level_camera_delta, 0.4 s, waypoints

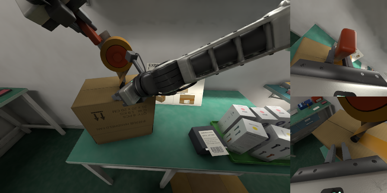R -101 225 278, -73 56 39, 47 -1 88, 20. L -170 30 351, 15 58 80, 86 -48 18, 22. Base. Head 0 40. Camera 528, 0 64 77, 100 0 0

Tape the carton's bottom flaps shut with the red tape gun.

R500512500498500497500 L440511490501500493479 B500500500
